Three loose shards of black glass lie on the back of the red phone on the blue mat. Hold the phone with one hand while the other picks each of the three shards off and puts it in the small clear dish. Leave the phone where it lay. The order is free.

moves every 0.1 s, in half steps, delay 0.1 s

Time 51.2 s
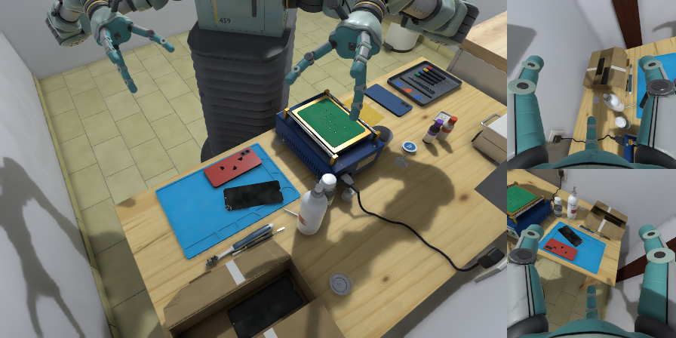C554 R429604402560543433422517440142t500418647i571541647m429541647e350621477 L532588358457539419414509550142t500582647i571459647m429459647e615597431

R500498502 L500498502
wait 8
Rt500501500i499500500m501500500 Lt500499500i499501500m501500500
R502504502498498502500t500509500i492496500m508496500 L497500506504500503500t500491500i492505500m508505500
R506512499498496502500t500512500i490494500m510494500 L495506509511500509500t500488500i490506500m510506500
R510520497499494504500t500511500i491494500m509494500 L492512513518498514500t500489500i490505500m510506500
R511524495497494504500t500508499i491495499m509495499 L492516515522498517500t500492500i490505500m509505500
R515528494497492506500t500506500i491495500m509495500 L490518517525496519500t500494500i490505500m510506500
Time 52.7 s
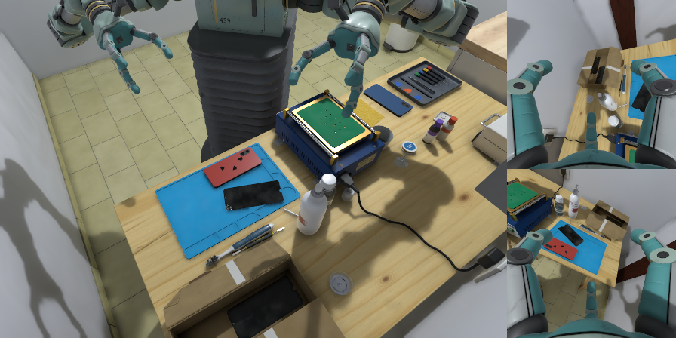C554 R430607401561543434423514438122t500431647i560534647m440534647e350622476 L531590360455543422413499550123t500569647i560465647m440465647e615597431

R517532494497490508500t500505500i491495500m509495500 L488520518527496521500t500495500i491506500m510506500
R517536494495488509500t500506500i490494500m510494500 L486520518529494521500t500495500i491506500m510505500
R519540492495488509500t500507500i490494500m510494500 L486520516529494521500t500493500i490506500m510506500
R519542490495488509500t500508500i490494500m510494500 L486520516527492519500t500492500i490506500m510506500
R519542490495488511500t500508500i490494500m510494500 L486520518527492519500t500491500i490506498m510506498
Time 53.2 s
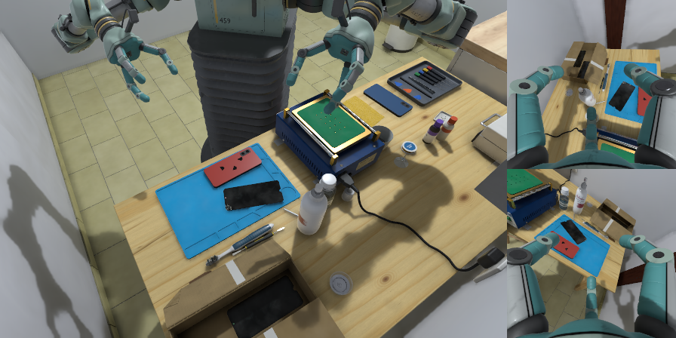C554 R435616399564545438428508431093t500441647i545526647m455526647e352626475 L528596363450551430413475543093t500560647i545474647m455474647e614598429

R519540490493488511500t500508500i490494500m510494500 L484520518527490519500t500492499i490506493m510506493
R521540491493488511500t500508500i490494500m510494500 L482520518527488519500t500492499i490506489m510506489
R521540489495488509500t500508500i489494500m511494500 L480522517526486517500t500492500i489506488m511506488
R519540490495488509500t500511500i489494500m511494500 L480522517526486517500t500488494i490506492m510506492
R519540490493488511500t500512500i489494500m511494500 L476524515526484517500t500488491i490505496m510505496
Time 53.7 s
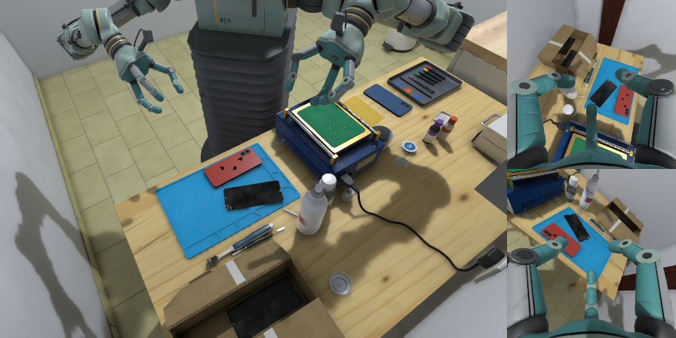C554 R439626396566548442435499424062t500454647i530518647m470518647e355631473 L524601367448558437415454527059t500546646i528484635m472484635e612600427

R521540489493488511500t500512500i489494500m511493500 L476524515524482515500t500488488i491505499m508505499
R521540489493488509500t500512500i489493500m511493500 L472526516524480513500t500488492i495503500m505503500
R521540487493488509500t500513500i489493500m511493500 L470526518524480513500t500491495i496503500m504503500
R519540488491488509500t500513500i494497500m506497500 L468528516524480511500t500493498
R519540488491488509500t500513500i495497499m505498499 L466530516524478511500t500495499m502501500
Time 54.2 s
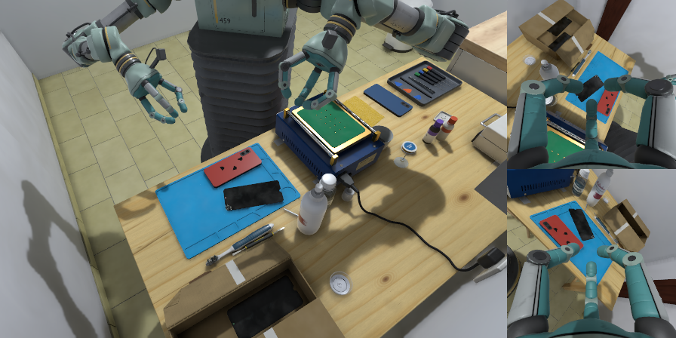C554 R444636393568550446443490418024t500473647i515508647m485508647e358635470 L517608370450564442419441504031t500527633i519489633m481490633e608602422

R519540490491488507500t500508500m503499499 L462532517523476509500t500495500i499500500
R521540489491490507500t500510495i484491491m516491491 L460532517523476507500t500497499i499500499m501500499
R521540489491490507500t500504500i499500500m501499500 L458534515523476505500t500496498i495503497m505503497
R519540488491488507500t500509496i491495494m509494494 L456538516523476505500t500498500i499500500m500500499
R519540488489488507500t500516492i481490486m519490486 L454542516523474503500t500498499i496502498m503502498
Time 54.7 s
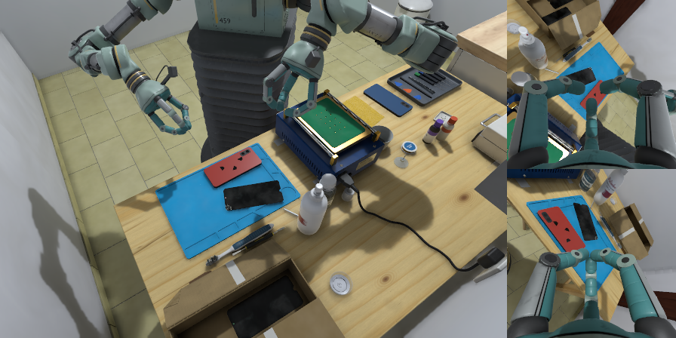C554 R449646390569551449452480415004t500487645i507504645m493504645e361639468 L509617374457572446425438478022t500521631i515491631m485491631e599603413

R519540488489488505500t500499500i500501500m500501500 L452544516524474501500t500499501i502499501m498499501
R521540489489490505500t500496503i506504504m494505504 L448546517524474499500i502499501
R521540489489490505500t500496503 L446548517524476497500t500500501
R519542492489490505500m496503502 L446552517524476497500
R519540490488488503500 L446554517524476495500m499499501
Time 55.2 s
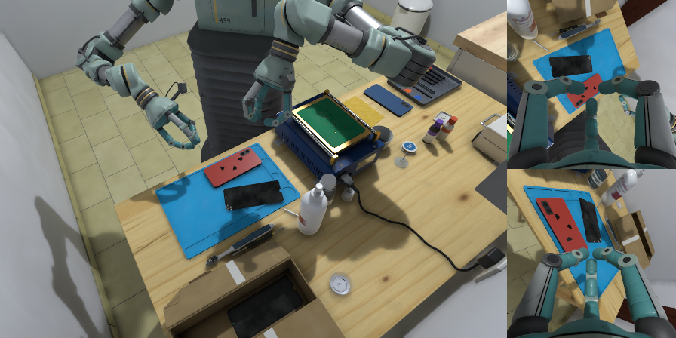C554 R453656387571550451461470413009t500487646i510505646m490506646e365644466 L497628377467582453432445451023t500520632i517490632m483491632e584604403

R519540492490490503500e522526495 L444558517525478493500
R519536492490490503500e522526495 L443560515525480491500e422502470
R515532492490492503500 L445564515527482489500e426506475
R513528492492494503500 L449564512527484489500e425500479
R511524495494496503500 L451568512529484488500e427508483
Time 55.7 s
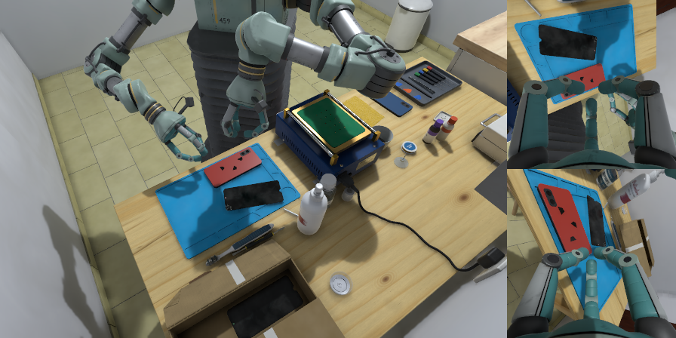C554 R457665384574548453469463413010t500487647i511506647m489507647e369649465 L485643381480592466439462431024t500520632i517490632m483490633e566606395

R512520497494496501500 L455568510529486486500
R510512497 L459568509529488486500
R506510499498498500500 L465570508529490486500
L470568506527492489500
R502500502 L476562505525494489500
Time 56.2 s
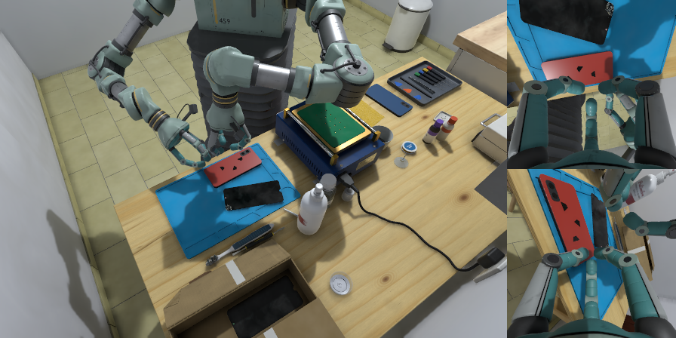C554 R459670383575547453471460413010t500487647i511506647m489507647e371652465 L475660383494599487444486418024t500520632i517490632m483490633e549610393

R502498502 L484550502519496492500
L492536501513496494500
L498518500508498497500
hold
hold
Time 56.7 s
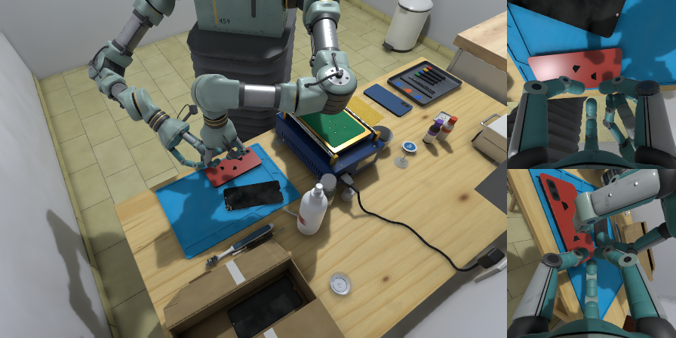C554 R459670383575547453471460413010t500487647i511506647m489507647e372652465 L472670384500600500446500416024t500520632i517490632m483490633e542615393

hold
hold
hold
R502494504 L502494502
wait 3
L502498502
R502500500498498500500 L502502502
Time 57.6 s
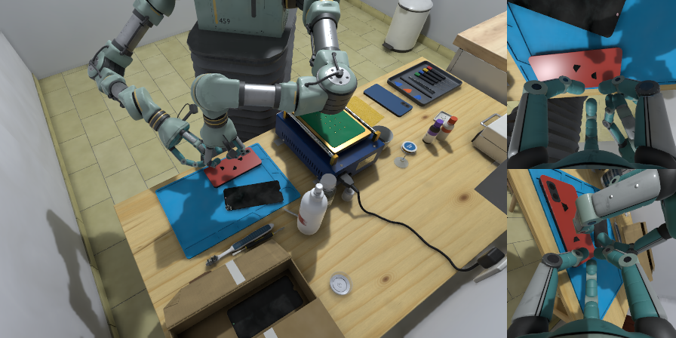C554 R459670383575547453471460413010t500487647i511506647m489507647e371652465 L472669384500600500446500416024t500520632i517490632m483490633e542615393

R502504500 L502508502500498500500
R504506499498498502500 L502510502
R504508501500498502500 L502512502
R504506501 L502510502
R504508501 L504512501
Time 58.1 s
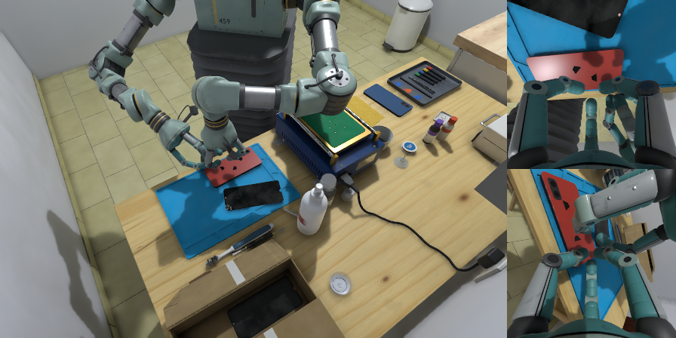C554 R460671383575547454473459413010t500487647i511506647m489507647e372652465 L472671384500600500447500415024t500520632i517490632m483490633e542616393

R504508499 L504510499
R504508499 L502512500
R504506499 L502510500
R504506501 L502510502
R504506501 L502510502
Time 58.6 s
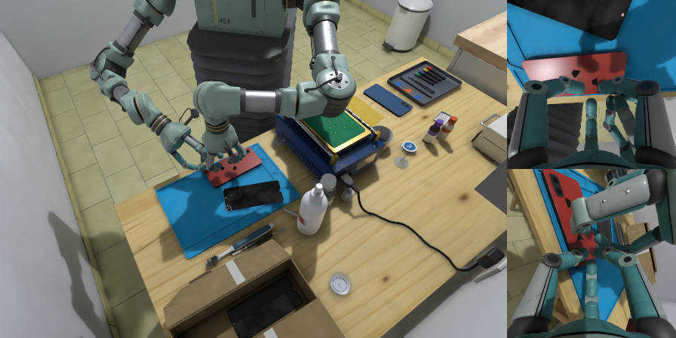C554 R460673383575547454473459413010t500487647i511506647m489507647e373653465 L473675383500600500447500415024t500520632i517490632m483490633e542618393

R502506502 L502512502
R502506502 L502512500
R502508500 L502510500
R504510499 L502508500
R502510500 L502504502
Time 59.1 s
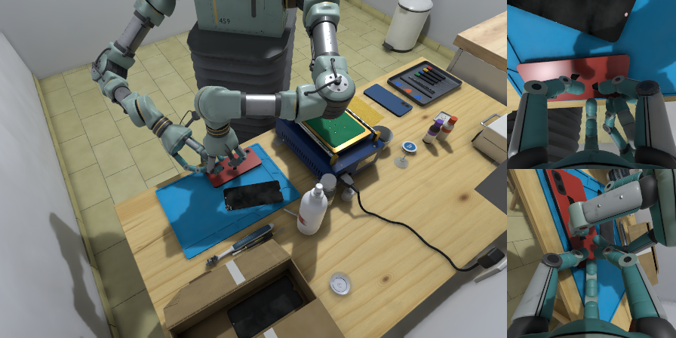C554 R460675382575547454473459413010t500487647i511506647m489507647e373654465 L473678383500600500447500415024t500520632i517490632m483490633e542620394

R502510502
R500508502
R500510502
R500496502
hold
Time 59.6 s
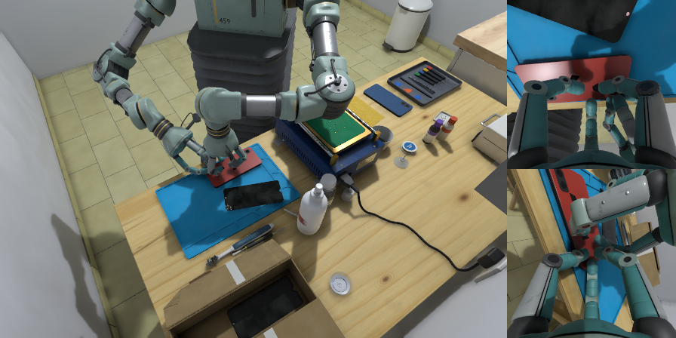C554 R461677382576547454473459413009t500488646i511506647m490508646e374655465 L473678383500600500447500415024t500520632i517490632m483490633e542621394

Rm498498501
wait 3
R502498502
R502502502m498499500
hold
R502502502m497499501
Rm497499501
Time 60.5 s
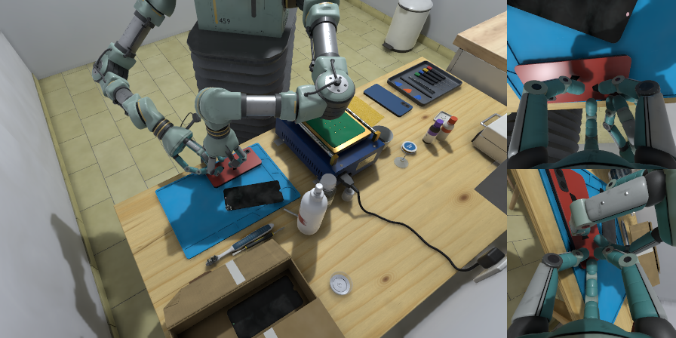C554 R461677382575547454473459413009t500487646i511506647m490507646e374654465 L473678383500600500447500415024t500520632i517490632m483490633e542621394

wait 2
R500504502 L500500500
Rm496499501 L496502501
L494506499
Rt500499501 L494506499
L496508501
L498510502
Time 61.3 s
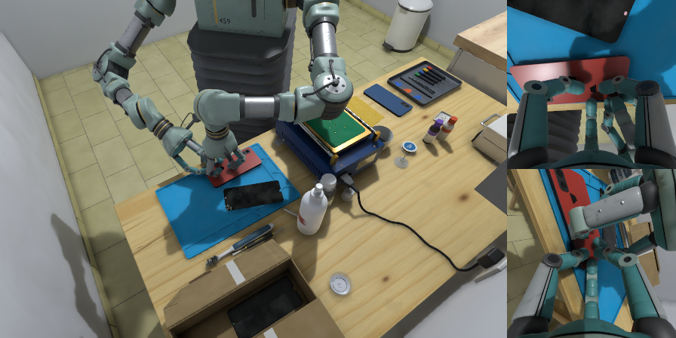C554 R461677382576547454473459413009t500488646i511506647m490507646e374654465 L472680383500600500447500415024t500520632i517490632m483490633e541621394

Rt500498501m495498501 L500510502
L502510502
L502510500
L502498502
hold
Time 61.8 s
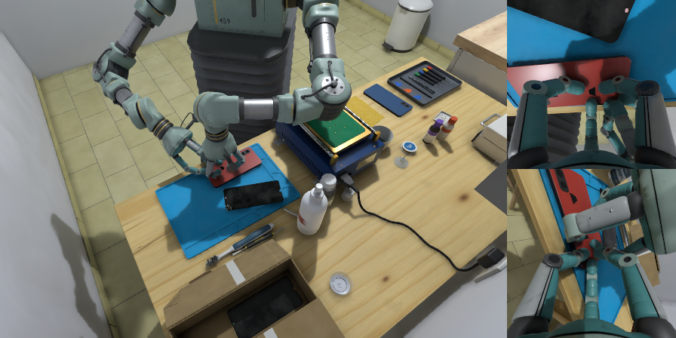C554 R461677382576547454473459413009t500488647i511506647m489507646e374654465 L472681383500600500447500415024t500520632i517490632m483490632e541623395

Rt500497501 Lm500500501
Rm494498502
Li501499501
Rm494498502
L502498500t500495500i496502501m504503500
hold
Lt500495500m504503500
Rt500497501m493498502 L500498502500498500500t500496500i496503500m505502500
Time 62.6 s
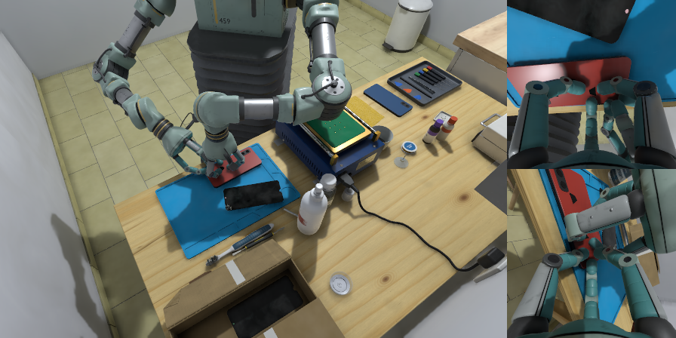C554 R460677382576547454473459413009t500487647i511506647m490506646e374654465 L472681383500600500447500415018t500516632i515491633m485492633e541622394

Lt500496500i496503500m505502500
Lt500496500i496503500m505502500
Lt500496500i495503500m505503500
Lt500496500i495502500m504503500
Lt500500499i499500499m501501499
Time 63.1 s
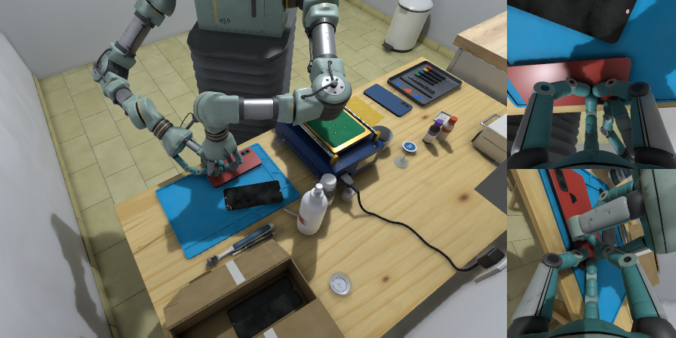C554 R460677382576547454473459413010t500487647i511506647m490506646e374654465 L472681383500600500448500415005t500511633i510495633m491495633e541622394

Rm492498502 Lt500498497i496502496m504503496
Lt500497497i495503495m505503495
hold
Rm492499502 L504490499496500502500
L514470500491502509500
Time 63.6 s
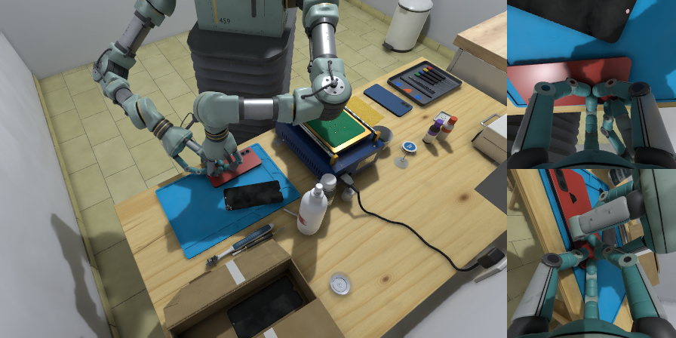C554 R460677382576547454473458413010t500487647i511506647m489506646e374654465 L472681383500600500448500415005t500511632i509495633m492495633e541622394

L532444496484502518500
L554424493479504527500
Rm491499502 L573414487476504531500
L587412483474506534500
L596416480474506534500
